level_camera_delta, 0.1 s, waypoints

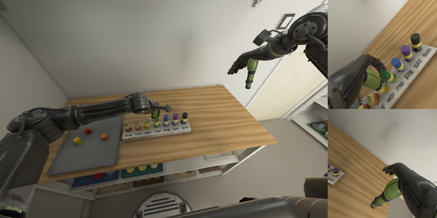R 318 240 419, 0 100 0, -15 0 99, 96, tips 15 -12 123, 21 106 124, 4 106 125, -13 107 122, -28 104 102. L -45 467 393, 4 100 -1, -20 0 -98, 20, tips 15 -29 124, 23 -65 125, 5 -64 125, -10 -43 56, -22 -42 51. Base. Camera 1359, 0 71 70, 100 0 0

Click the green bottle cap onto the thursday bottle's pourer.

R500499499500500500500t500500500 L500497500500500500485t502484495i499510497m500506498r500500500l501501501 B500500500
